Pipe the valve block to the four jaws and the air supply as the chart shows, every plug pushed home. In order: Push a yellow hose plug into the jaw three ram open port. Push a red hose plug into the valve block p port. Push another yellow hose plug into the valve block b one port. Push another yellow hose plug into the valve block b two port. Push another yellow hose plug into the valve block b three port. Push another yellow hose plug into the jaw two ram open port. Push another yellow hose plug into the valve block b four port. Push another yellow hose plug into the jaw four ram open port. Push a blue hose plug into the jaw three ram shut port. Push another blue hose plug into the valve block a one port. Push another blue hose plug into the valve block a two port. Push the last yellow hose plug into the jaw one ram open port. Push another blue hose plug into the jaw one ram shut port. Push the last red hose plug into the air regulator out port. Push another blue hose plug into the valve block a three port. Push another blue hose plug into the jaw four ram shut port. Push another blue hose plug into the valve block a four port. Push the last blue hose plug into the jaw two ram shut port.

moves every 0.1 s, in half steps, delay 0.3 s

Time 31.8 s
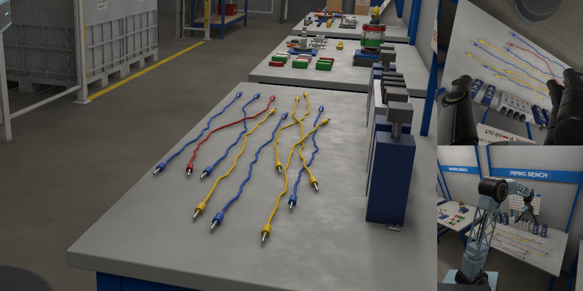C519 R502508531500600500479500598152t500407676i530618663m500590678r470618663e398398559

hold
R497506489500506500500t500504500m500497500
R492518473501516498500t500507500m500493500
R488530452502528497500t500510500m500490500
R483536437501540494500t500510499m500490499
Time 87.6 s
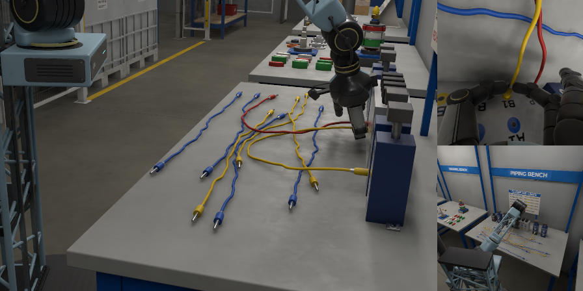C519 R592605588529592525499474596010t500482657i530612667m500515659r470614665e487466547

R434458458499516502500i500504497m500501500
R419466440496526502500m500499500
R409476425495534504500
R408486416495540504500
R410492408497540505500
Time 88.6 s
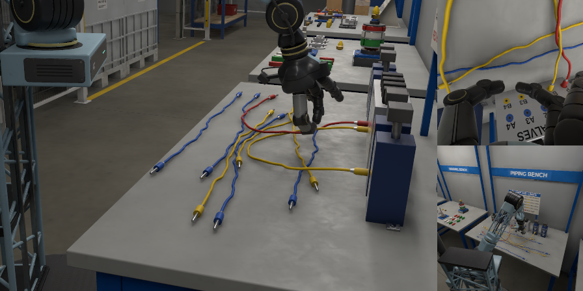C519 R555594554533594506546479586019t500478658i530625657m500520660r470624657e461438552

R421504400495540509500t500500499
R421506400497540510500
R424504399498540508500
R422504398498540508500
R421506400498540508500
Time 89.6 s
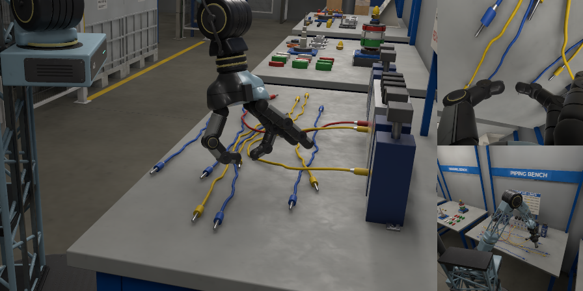C519 R513597500517597484595489531019t500478658i530625657m500520660r470624657e452433550

R444528432500526504500
R461524448499516502500
R473520466499508502500
R487510483
hold
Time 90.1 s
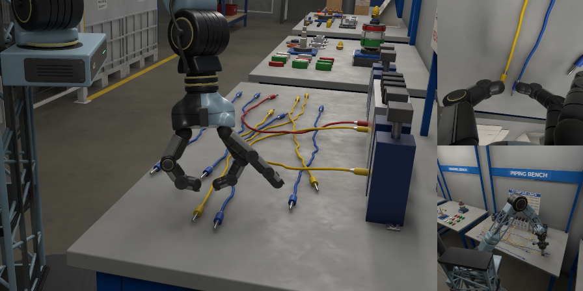C519 R497603479508598482600493504019t500478658i530625657m500520660r470624657e452438541

hold
hold
hold
R502510508
R505522516499498502500
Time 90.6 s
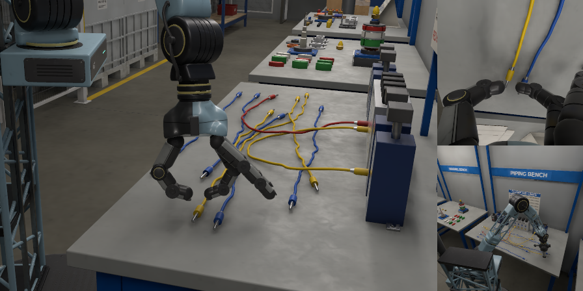C519 R495605477507598481600494503019t500478658i530625657m500520660r470624657e453439539

R504528514
R502524505
R500518500
R500516500
R502512501
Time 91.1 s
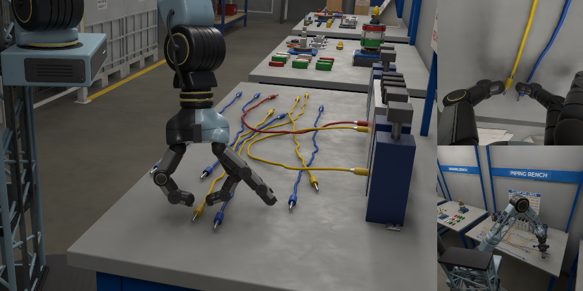C519 R495610479506598481600494504019t500478658i530625657m500520660r470624657e457442539

R500506500
R500502500
hold
hold
hold
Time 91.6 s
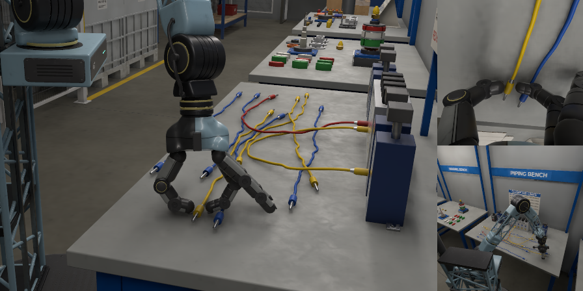C519 R496612479506598481600494504019t500478658i530625657m500520660r470624657e458444538

R500502500t500503500m500496500
Rt500505500m500495500
Rm500495500
R500502500t500504501m500495500
Rt500500499m500497499
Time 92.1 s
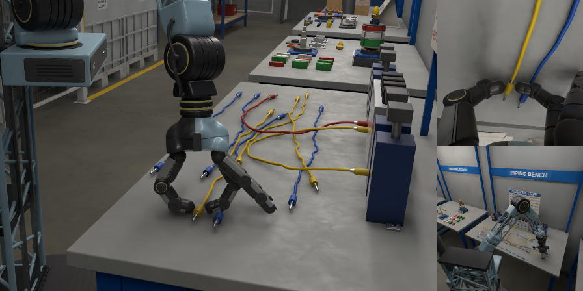C519 R496612479506598481600494504014t500480657i530625657m500517660r470624657e458444538

Rt500504498i500497503m500491495r500495504
Rt500508496i500493506m500485492r500493506
R500500500t500509496i500491507m500484492r500492506
R500490500i500492506r500492506
R500478500i500492506r500492506
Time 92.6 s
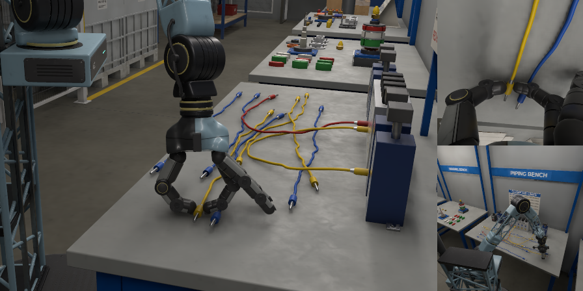C519 R496613479506598481600494504008t500482657i530622659m500514659r470621660e458444538

R499466502t500509495i500492505r500492505
R499460502i500492505r500492505
R500462500i500492505r500492505
R500470500i500492505r500492505
R500484500i500492505r500492505
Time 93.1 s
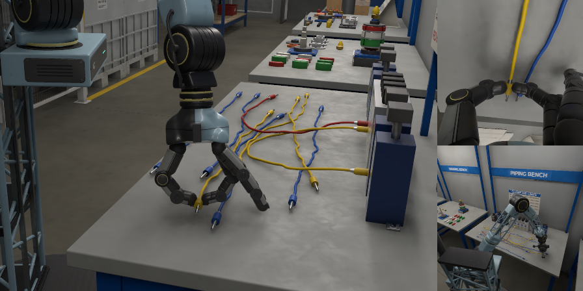C519 R495606479506598481600494504007t500482657i530608669m500513659r470608669e455440541

Ri500494503r500493503
R500500500
hold
R501498503t500511494i500497501m500484490r500498501
R512492519501492498500t500513493m500480488
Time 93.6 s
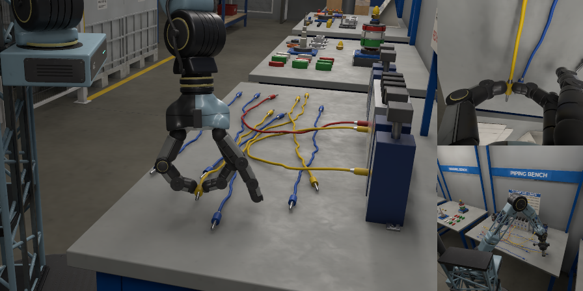C519 R495602479506598481600494504007t500482657i530598675m500513659r470596675e453438542

R528486536499482497500
R544480557500470496500t500514492m500479487
R559476570501458494500i500499500
R571478577502448492500
R579484584505442491500
R589490583507440492500
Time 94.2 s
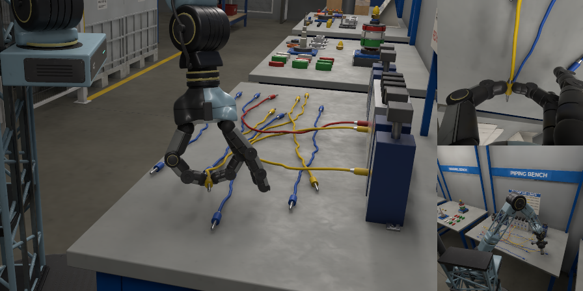C519 R503599488512598482598492521006t500483658i530595676m500513659r470595676e449434545

R593494580507440492500
R595498579508442491500
R595500579509442492500e501536445
R593500580510440494500
R591500584510440494500
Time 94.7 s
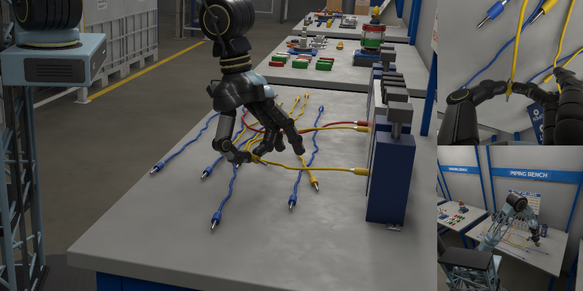C519 R525596510524597496573485567006t500483658i530594676m500513659r470595676e446436538

R585502589510442494500
R577502596510446494500
R567500605509458496500
R557500610505474498500
R550500615503488499500
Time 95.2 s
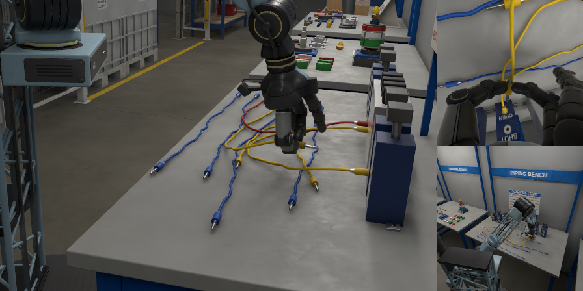C519 R549596534524595517527477593006t500483658i530594676m500513659r470595676e452449526

R549502617
R554506611
R561512599
R564524573
R560534543
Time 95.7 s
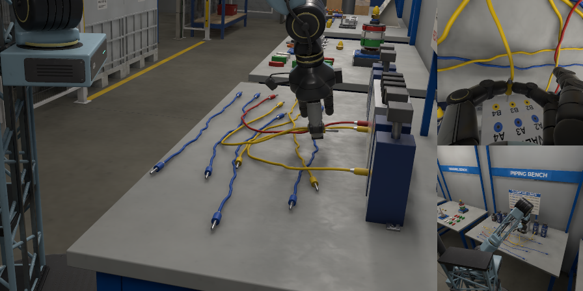C519 R563596564522595524511473596006t500483658i530594676m500513659r470595676e467452537

R548532516501500498500
R534526501
R518514496
R508504498
hold
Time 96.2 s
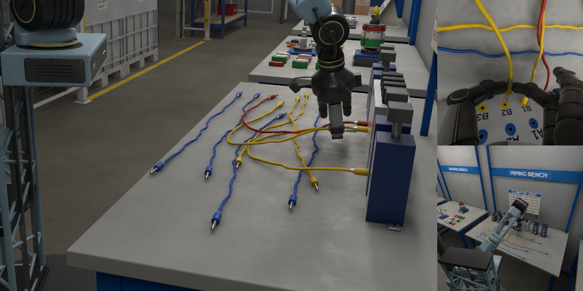C519 R578603577521595524511473596006t500483658i530594676m500513659r470595676e480461542

hold
hold
hold
hold
hold
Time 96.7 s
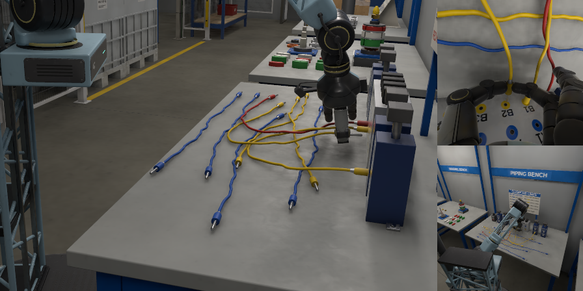C519 R580604577522594525511473596006t500483658i530594676m500513659r470595676e481461542

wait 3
R505498498500502500500
R511498497
R513500498499502502500
R511500497
R511500497
R511500497
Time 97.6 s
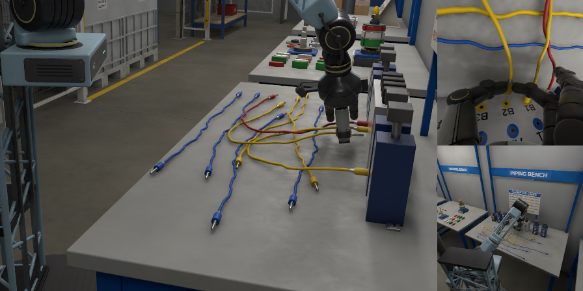C519 R581604577522594524512473596006t500483658i530594676m500513659r470595676e482462543

R512498500
R512496502
R511496501
R512496500
R512496500
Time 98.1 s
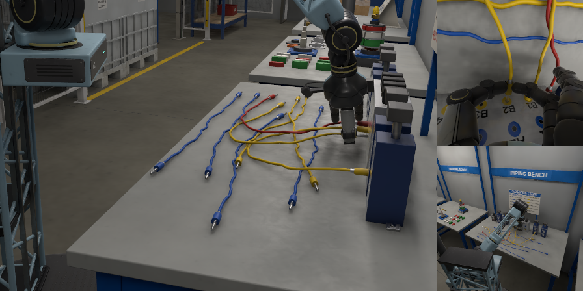C519 R584604576522595524512473596006t500483658i530594676m500512659r470595676e483464543

R510498499
R510498499
R510498499
hold
R506498501
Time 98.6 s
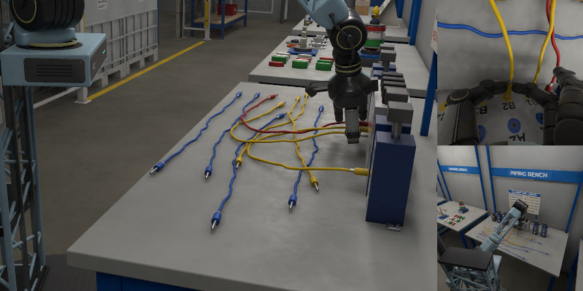C519 R586604576521595524512473596006t500483658i530594676m500513659r470595676e484465544

hold
hold
Rt500511494m500484491
R503498502501498498500t500504498m500494497
R499502502499494493500t500499500m500499500
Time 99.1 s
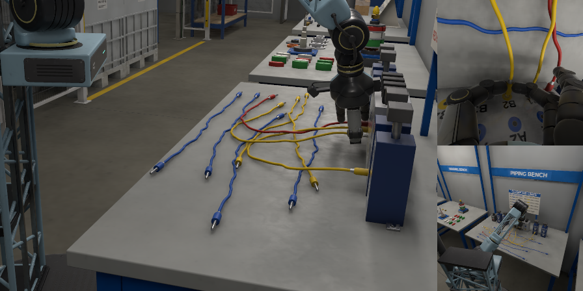C519 R587604575522595524513473596006t500483658i530594676m500512659r470595676e484465544

R495504502500488488500m500501500
R492506502498486487500t500499500
R489508503498488487500m500501499
Rt500497499i500502499m500503499r500502499
R497502501500498496500t500496499m500505499
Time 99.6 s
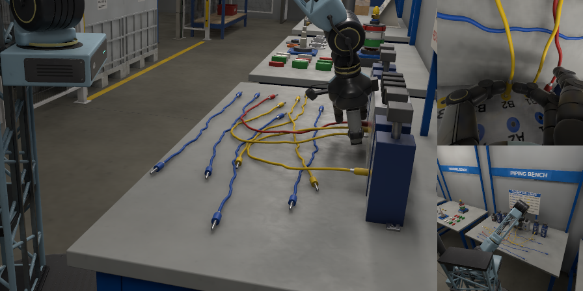C519 R587604576526593525504473596010t500481658i530594676m500514660r470595676e482465541

R500500500t500496499m500504500
Rt500497500m500502500
Rt500500501i500510495m500501501r500510495
Ri500515492r500517491
Rt500502500i500521487r500516490
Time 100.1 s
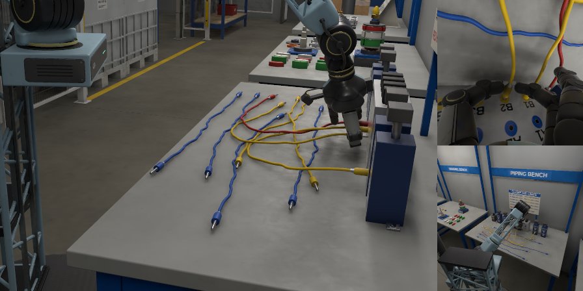C519 R586605576530592525500473596019t500476657i530596675m500519659r470596675e481465539

R500500500t500502500i500520486r500519486
R498502499t500505500m500496501r500514489
R497502498501498503500t500505500i500507494
Rt500505500m500495500
Rt500498500m500494500
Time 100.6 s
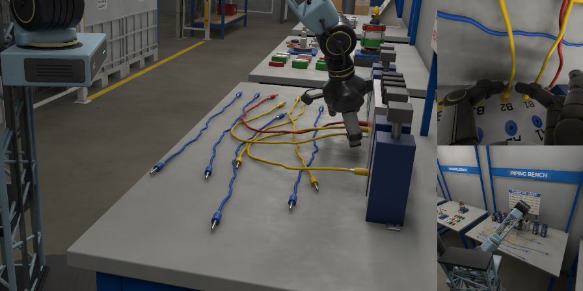C519 R586605576530592525500473596017t500479658i530622659m500519660r470621660e481465539

Rt500500499m500497498
Rt500507496i500496503m500488493r500497503
R503500499t500514492i500494505m500480486r500493506
R507498499t500517490i500492506m500476484r500493506
R512498500i500492506r500492506
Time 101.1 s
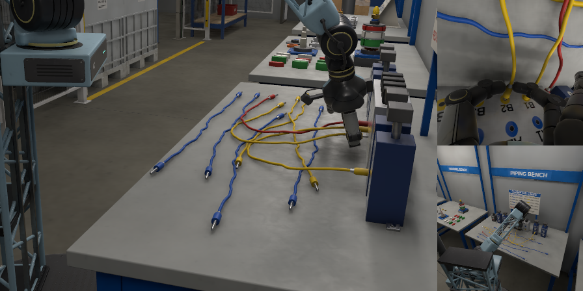C519 R586605576528592526499473596009t500481658i530623658m500513660r470624657e481465538

R514498499t500516491i500492506m500475484r500492506
R518498496i500492505r500492506
R519498495i500492505r500492505
R521498496i500492505r500492505
R521498496
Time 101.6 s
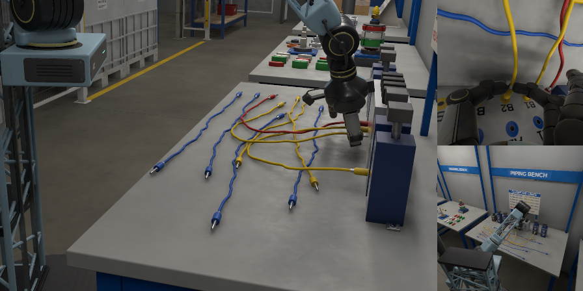C519 R587605576528592526500473596006t500483656i530611667m500513659r470612667e482466539

R518496496i500494504m500474484r500493504
R518498496i500493504
R518496496i500493504
Ri500493503r500497501
R515496497
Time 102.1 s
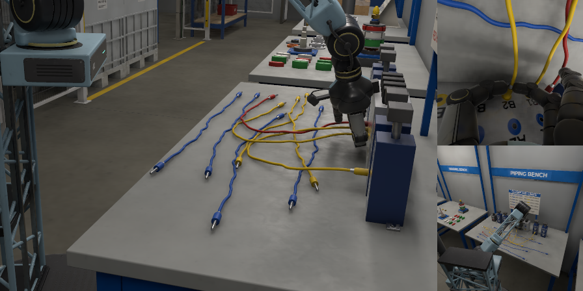C519 R589605575528592526500473596006t500483656i530601673m500513659r470601674e483468538

R510496499r500497501
Rr500496501
hold
hold
R505500498t500515492i500501500m500475484r500501500
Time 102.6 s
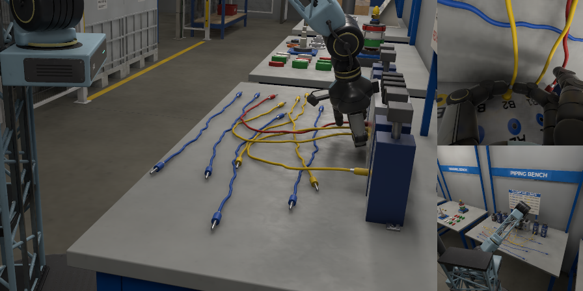C519 R589605575528592526500473596006t500483656i530594676m500513659r470595676e483467539

R500500500t500509495i500510495m500484490r500510495
R498500499t500500499i500522488m500498498r500522488
R498498499t500495501i500522487m500506501r500521487
R490484501t500494502i500516489m500507501r500516489
R478468506499498502500i500511491m500506501r500512491
R464456530499488502500m500503501
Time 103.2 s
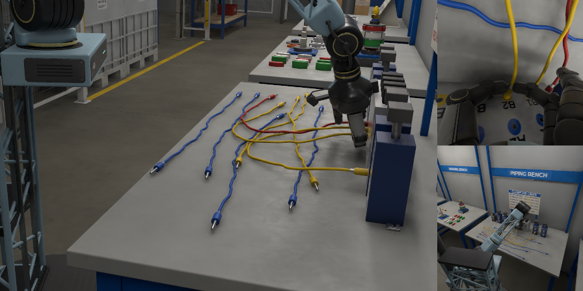C519 R589605575529592526499473596009t500482656i530610668m500515659r470610668e483467538

R459454560497478501500t500499500
R461464588495464502500m500499500
R465476614494454503500t500501500
R473492625494448503500
R480498629494446503500
